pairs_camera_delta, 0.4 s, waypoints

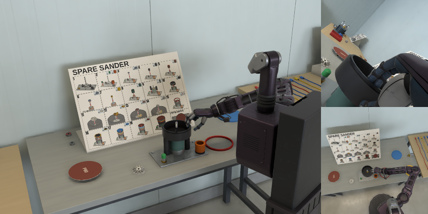R 146 91 1746, -54 78 30, -84 -47 -28, 30, tips 13 18 104, 20 61 106, 5 61 106, -9 34 55, -18 33 50. Base. Camera 952, -4 -91 -42

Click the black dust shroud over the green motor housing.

position x=-23 y=-33 z=-17 rotation rx=-5.3 ry=+14.9 rz=-4.6 grip=-1 thumb thumb_x=+0 thumb_y=+0 thumb_z=+0 index index_x=+0 index_y=+0 index_z=+0 middle middle_x=+0 middle_y=+0 middle_z=+0 ring ring_x=+0 ring_y=+0 ring_z=-1 little little_x=+0 little_y=+0 little_z=+0 | base forward=+0 left=+0 turn_left=+0.0
